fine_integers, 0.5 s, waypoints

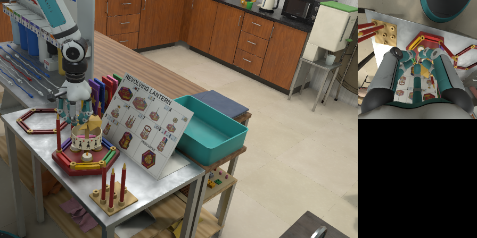R 355 -275 1058, 0 0 -100, 70 71 0, 24, tips 0 -20 147, 19 -6 147, 12 17 146, -12 16 147, -19 -6 147. Base. Camera -258 -1159 1715, 70 51 -50, 65 -75 14
35455,-27544,105775,11957,29005,21,2417,0,-2029,14671,1900,-631,14704,1191,1652,14621,-1169,1573,14690,-1889,-645,14680,0,0,0

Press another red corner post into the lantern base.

34011,-45194,101512,11127,29395,50,2416,0,-2028,14675,1889,-628,14706,1205,1684,14660,-1155,1569,14692,-1887,-634,14597,1,5,0
